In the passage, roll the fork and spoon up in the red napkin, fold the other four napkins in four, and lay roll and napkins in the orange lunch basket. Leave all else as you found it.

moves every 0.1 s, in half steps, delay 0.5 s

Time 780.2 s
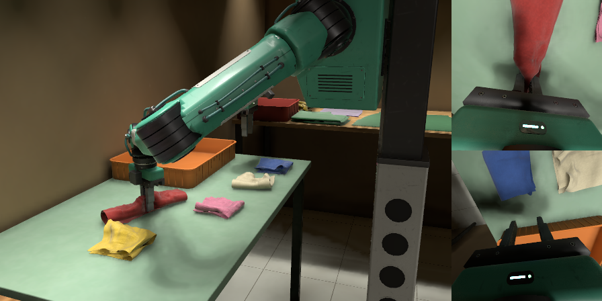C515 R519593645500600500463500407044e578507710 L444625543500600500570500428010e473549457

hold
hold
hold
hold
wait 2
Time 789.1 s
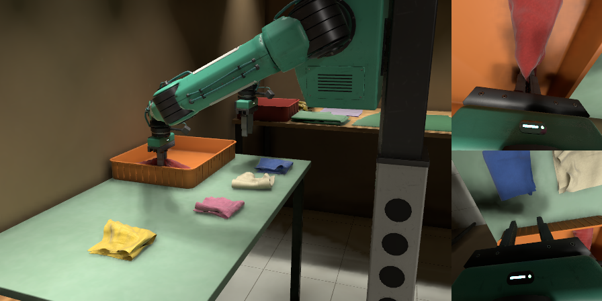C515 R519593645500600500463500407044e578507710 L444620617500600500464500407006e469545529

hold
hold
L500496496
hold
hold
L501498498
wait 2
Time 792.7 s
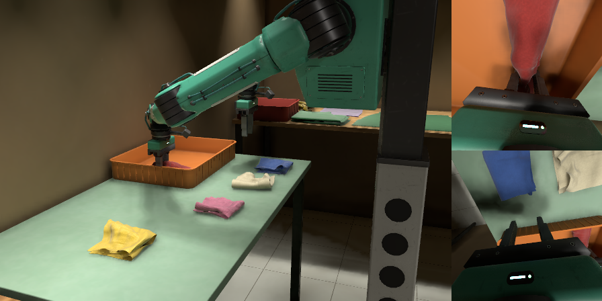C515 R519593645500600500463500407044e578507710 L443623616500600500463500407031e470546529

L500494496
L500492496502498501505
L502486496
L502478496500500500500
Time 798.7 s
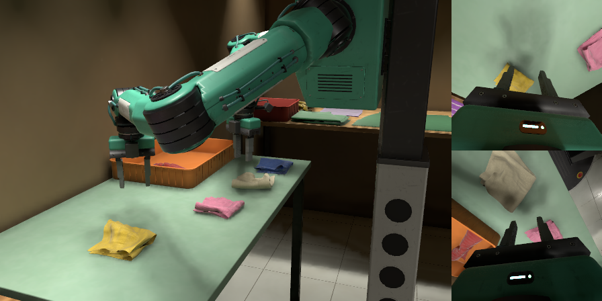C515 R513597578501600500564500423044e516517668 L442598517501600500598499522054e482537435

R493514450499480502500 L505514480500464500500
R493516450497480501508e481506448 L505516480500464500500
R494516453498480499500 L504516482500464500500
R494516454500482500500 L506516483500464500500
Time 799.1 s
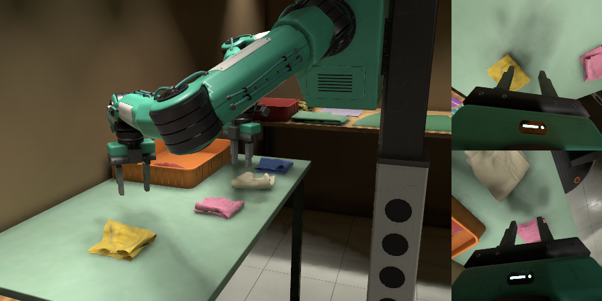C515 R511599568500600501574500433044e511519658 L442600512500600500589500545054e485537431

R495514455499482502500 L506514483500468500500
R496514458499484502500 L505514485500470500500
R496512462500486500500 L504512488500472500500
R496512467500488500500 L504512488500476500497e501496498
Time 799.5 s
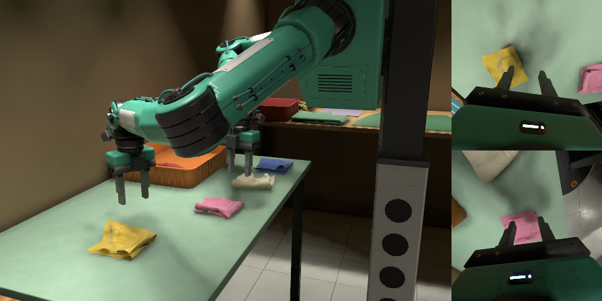C515 R510602558500600500583500444048e506521646 L443604508500600500576500565054e488537428

R497510474499490502500 L503508490500480500497e502496496
R499506479499490502500 L504504493500484500500
R501502489 L504502496
R502500496
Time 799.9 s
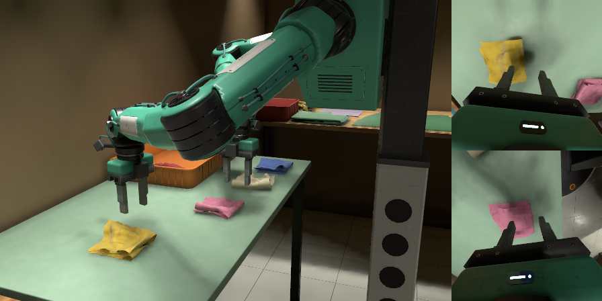C515 R508607547500600500590500457052e503524636 L443608504500600500555499584054e491538426

hold
hold
hold
hold
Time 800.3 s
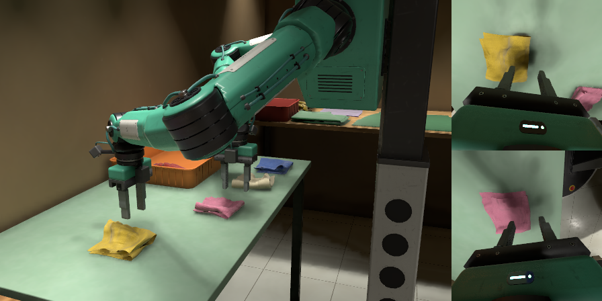C515 R507609542500600500593500463052e502525630 L443610502501600500544499590051e492537425

R504498502 L503498504
R503498504 L504498504
R503498504
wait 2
L497516505496494503497
L492532507491488505500
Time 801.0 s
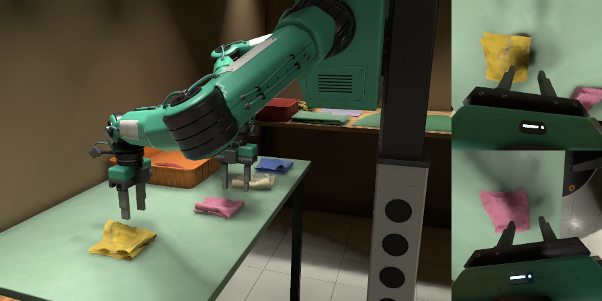C515 R507609541500600500593500464052e502525629 L443610502501600500543499590051e492537425

L492538507491490505500
L495536506494492504500
L501532503
L502526501
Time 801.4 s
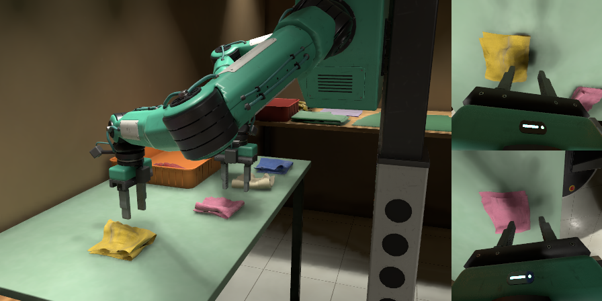C515 R507609542500600500593500464052e502525629 L443610502500600500543500590049e492537425

L503518499500500500497
L502514501
hold
L502500501
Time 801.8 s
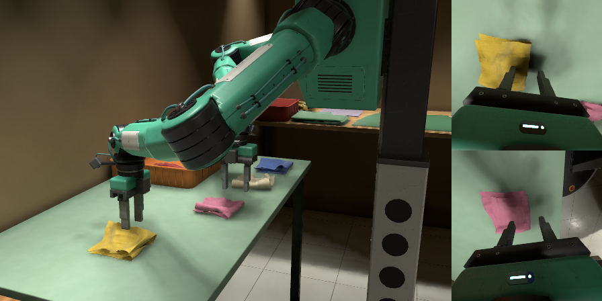C515 R507609542500600500593500464052e502525629 L442619503498600495536506593048e490543429

hold
hold
hold
hold
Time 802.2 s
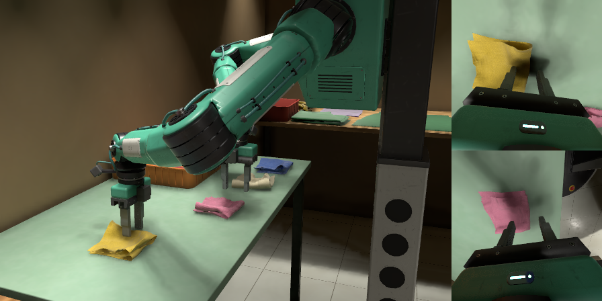C515 R507609542500600500593500464052e502525629 L442623503499600495536505593045e491545431

L502498501
L502500501
L502502501
L504502502
L504502502
L502502501
L501502498500500500496
L500500496
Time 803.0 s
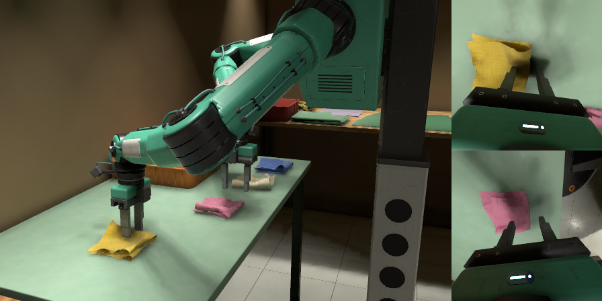C515 R507609542500600500593500464052e502525629 L442624503498600495536505593045e491545431

L499500493500500500496
L500500491
L500500491500500500496
L498500490
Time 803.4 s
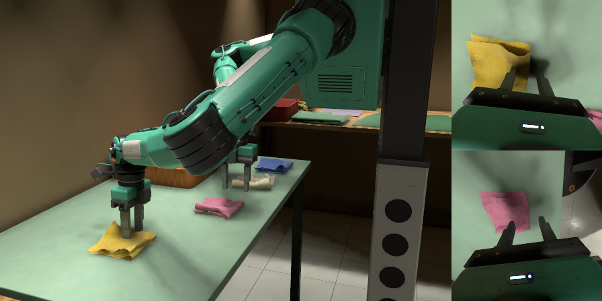C515 R507609542500600500593500464052e502525629 L442625503498600495536505593044e491545431

L498500490500500500496
L498500490
L500500491500500500496
L500500491
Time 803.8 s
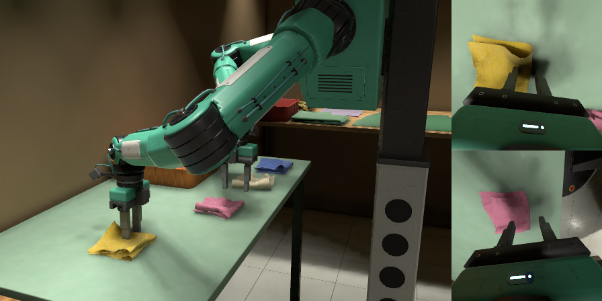C515 R507609542500600500593500464052e502525629 L441625502498600495536505593037e491545430

L500500491500500500496
L501502494
L502502496500500500496
hold
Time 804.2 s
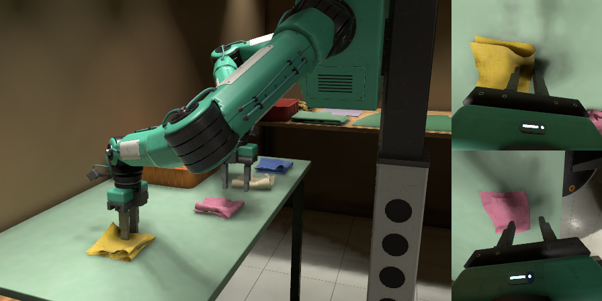C515 R507609542500600500593500464052e502525629 L440624500498600495536505593029e491544429

L503502499500500500496
hold
L503502499500500500496
hold
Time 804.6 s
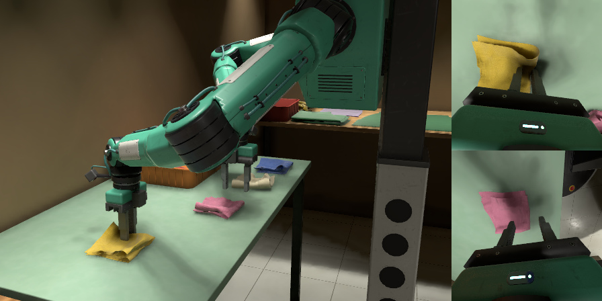C515 R507609542500600500593500464052e502525629 L440624498498600495536505593017e492543429

L504504500500500500497
hold
hold
L503502499498500499500
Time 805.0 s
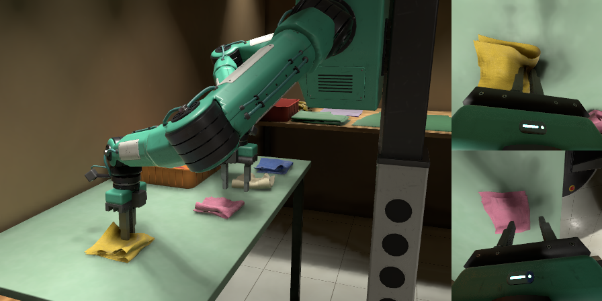C515 R507609542500600500593500464052e502525629 L440624498498600495536505593011e492543428

L503500499498500499497
L504498500
L504498500498500499500
L504494500
L504490502497500501497
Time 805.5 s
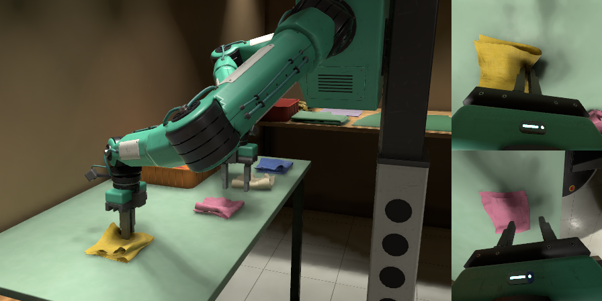C515 R507609542500600500593500464052e502525629 L440624498497600495536505593008e492543428

L501480498495498502500
L500472496489500504500
L497460492487500505500
L498452490487500505500
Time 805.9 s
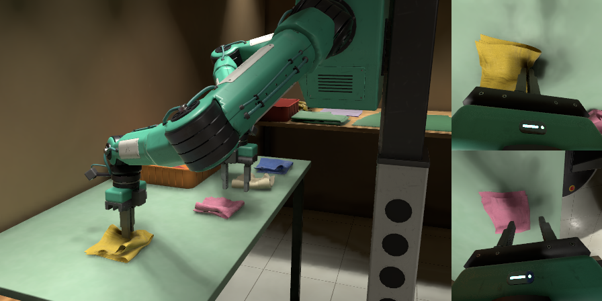C515 R507609542500600500593500464052e502525629 L440623498498600494536506593004e492543428

L499448493489500504505
L500450496492500503500
L501452498494500504500
L500450500494500504500
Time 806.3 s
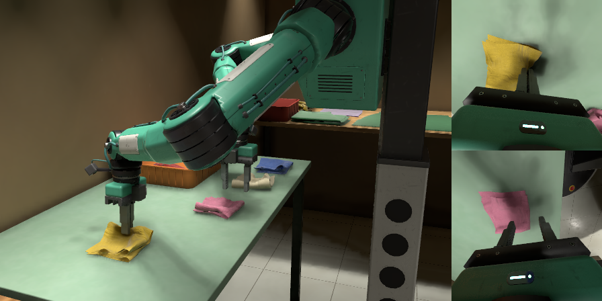C515 R507609542500600500593500464052e502525629 L439620497496599490536511593002e491542428

L498450499495500502500
L500454500496500500500
L500462500496500500500
L500470500
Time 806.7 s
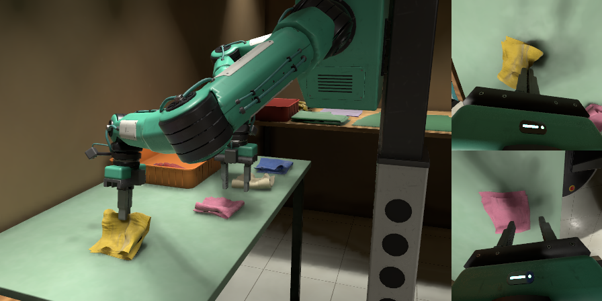C515 R507609542500600500593500464052e502525629 L439610496494598482536519591002e489539428

L502482501499500502500
L502492501
hold
hold
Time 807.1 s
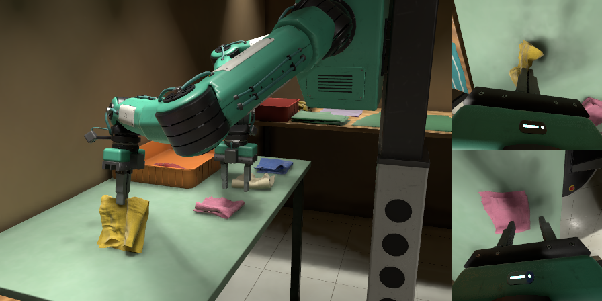C515 R507609542500600500593500464052e502525629 L438601495492597479535523591002e488536428

hold
hold
hold
hold
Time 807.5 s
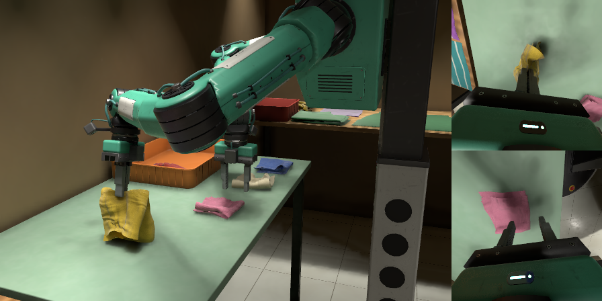C515 R507609542500600500593500464052e502525629 L438596495491597477535524590002e488535427

hold
hold
R503518504501500503496
R505536507502500505500
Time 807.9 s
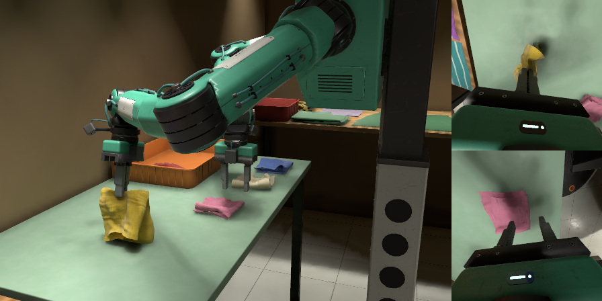C515 R507609542500600500593500464052e502525629 L438596495492597477535524590002e488535428

R505544507502500505500
R502540505502500505500
R503536504
R503528504
R502522501499500502497
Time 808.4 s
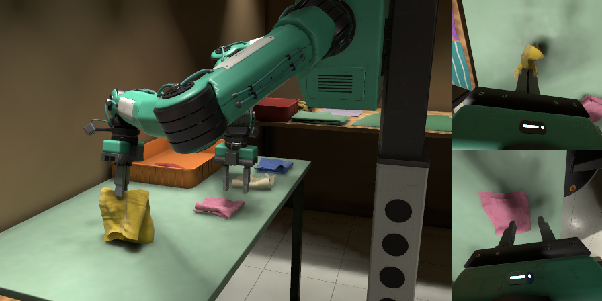C515 R507612542499600501593502464048e502526629 L438596495492597477535524590002e488535428

R502516501
R504508502
hold
R502498501
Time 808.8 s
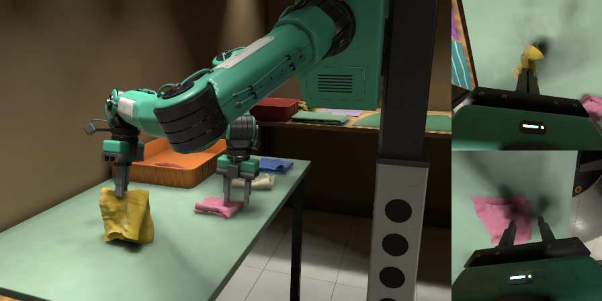C515 R507620543496600502593504464048e504531628 L438596495492597477535524590002e488535428

hold
hold
hold
R502500501
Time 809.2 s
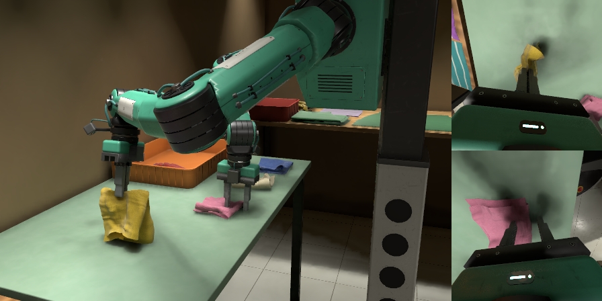C515 R507623543495600502593505464045e504533627 L438596495492597477535524590002e488535428

hold
R502502501
R502502501
R502502501
R504502502
R501502503500500500496
R496500503
R494498504
R494498504500500500496
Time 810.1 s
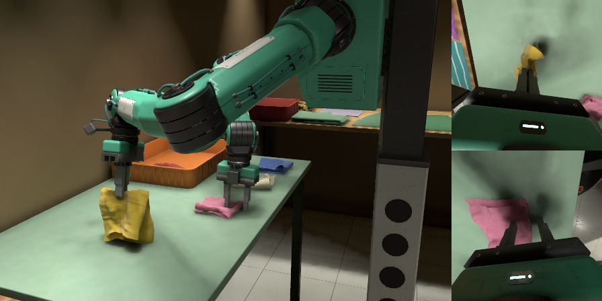C515 R507624543495600502593505464045e504533627 L438596495492597477535524590002e488535428

R494498504
R493498505500500500496
R493498505
R494500504500500500496
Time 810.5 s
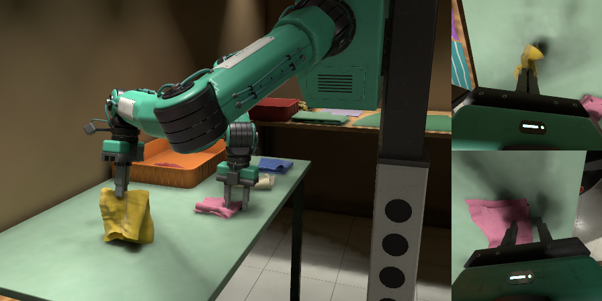C515 R507624543496600502593505464041e504533627 L438596495492597477535524590002e488535428

R494502504
R493502505499500502496
R494502504
R496502503500500500496
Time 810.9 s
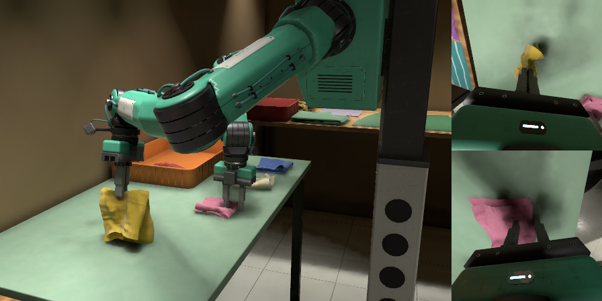C515 R505624544496600502593505464033e504533628 L438596495492597477535524590002e488535428

hold
R502502501500500500496
hold
R504502502500500500496
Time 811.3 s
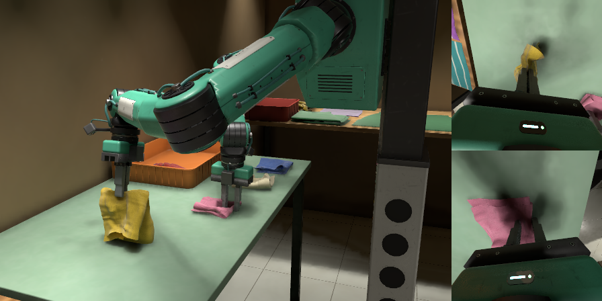C515 R503625545496600502593505464025e504533629 L438596495492597477535524590002e488535428

hold
R504502502500500500496
hold
R501502503500500500497
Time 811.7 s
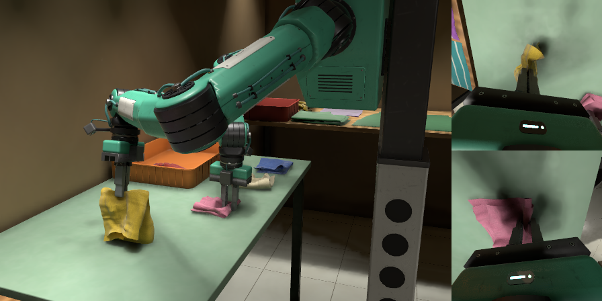C515 R502625545496600502593505464017e504533629 L438596495491597477535524590002e488535428

hold
hold
hold
R502502501500500500497
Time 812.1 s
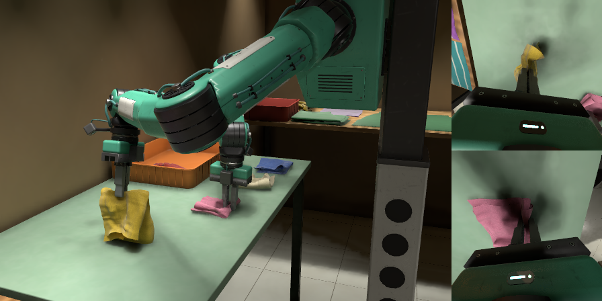C515 R502625545496600502593505464012e504533629 L438596495492597477535524590002e488535428

R502502501500500500505
R502502501500500500505
hold
R502500501499500502505
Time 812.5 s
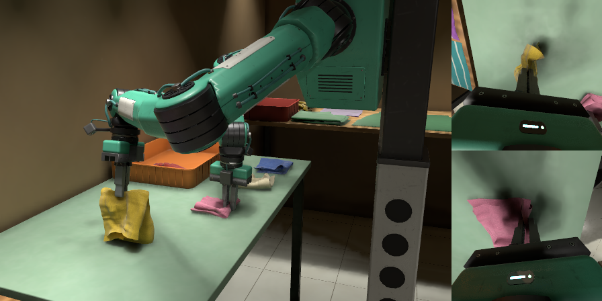C515 R502625545496600502593505464010e504533629 L438596495492597477535524590002e488535428

hold
R503500504
R503498504
R501494503501500503500
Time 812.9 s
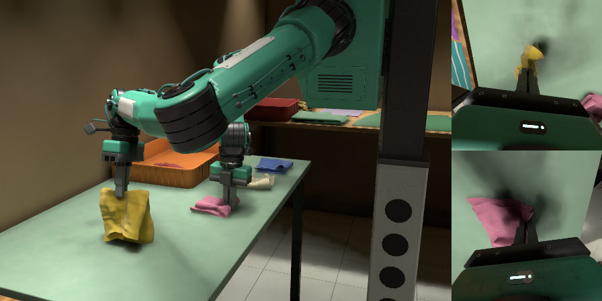C515 R502625545496600502593505464004e504533629 L438596495492597477535524590002e487535428

R501490503503500504500
R501486503502500505505
R499480502503500508500
R496472503504500511500
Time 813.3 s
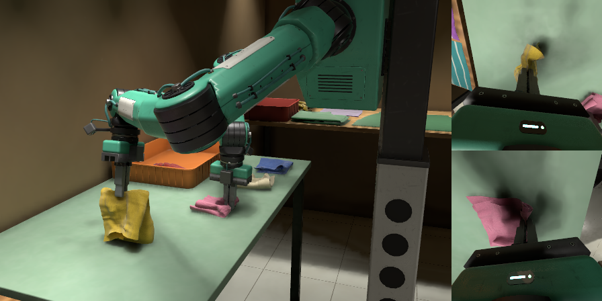C515 R502624545495600502593505464003e504532629 L438596495492597477535524590002e488535428

R496466503504500511500
R496460504505500512500
R493454505505500512500
R495452506504500511500
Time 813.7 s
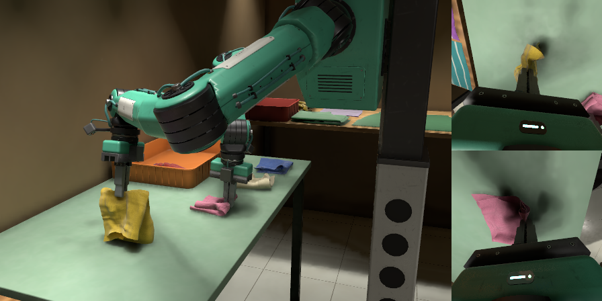C515 R502622545492600503593509464003e504531629 L438596495492597477535524590002e488535428

R497454505503500508500
R499454506503500508500
R499450506504500506500
R499452506502500505500
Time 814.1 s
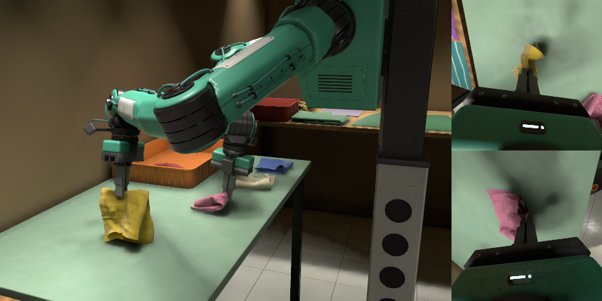C515 R500614546484598506592518464003e502526628 L438596495492597477535524590002e488535428

R501456507502500505500
R501462507
R502470505501500503500
R500482504
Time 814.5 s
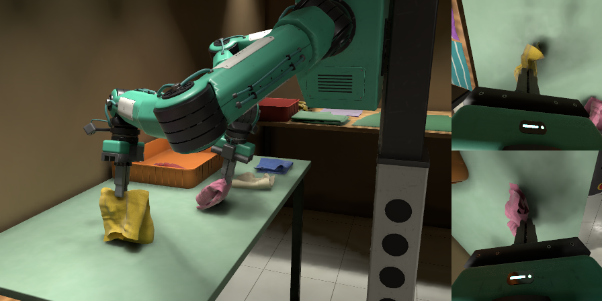C515 R499604547477597508591524465003e501520628 L438596495492597477535524590002e488535428

hold
hold
hold
hold
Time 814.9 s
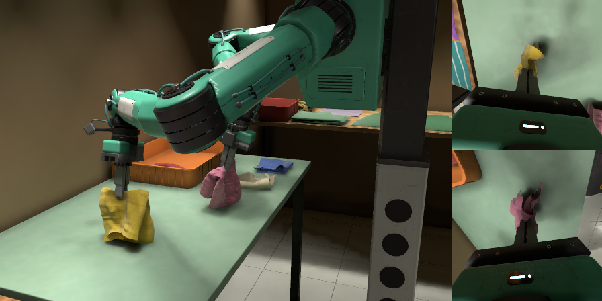C515 R499596548475596510590527465003e500514629 L438596495492597477535524590002e488535428

hold
hold
hold
hold
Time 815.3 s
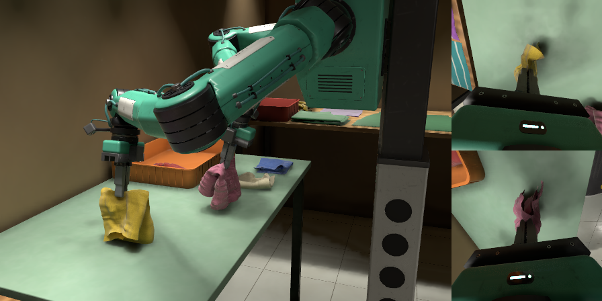C515 R498594549474596510590528465003e500512630 L438596495492597477535524590002e488535428

hold
hold
hold
hold
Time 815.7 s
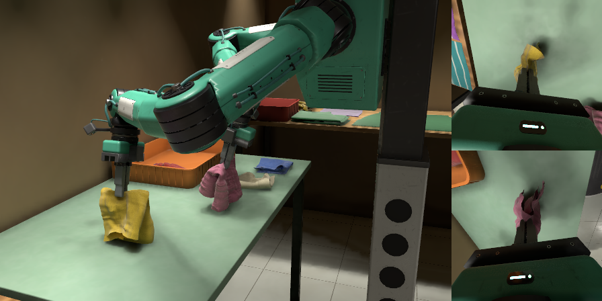C515 R498594549474596510590527465003e500512630 L438596495492597477535524590002e488535428

hold
hold
hold
hold
